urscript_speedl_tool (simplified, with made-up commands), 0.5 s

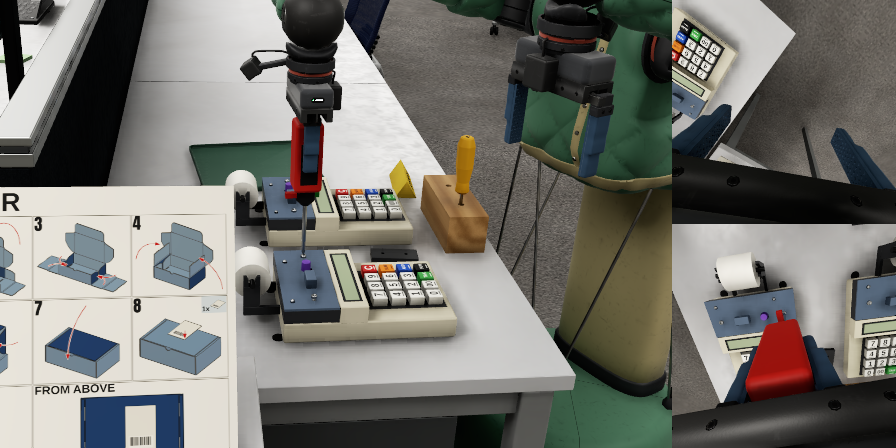R -19 485 1248, 0 100 0, -23 0 97, 42. L 268 357 986, 0 100 0, 55 0 -84, 110. Base. Camera 711, 2 43 90, 100 -5 0

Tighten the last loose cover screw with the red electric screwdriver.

right: speedl(in_tool([0.000, -0.014, -0.031, 0.00, 0.00, 0.00]), a=5)
right: rq_move(181)
left: speedl(in_tool([0.000, 0.000, 0.000, 0.00, 0.00, 0.00]), a=5)
left: rq_move(0)
set_base([0.000, 0.000, 0.000])
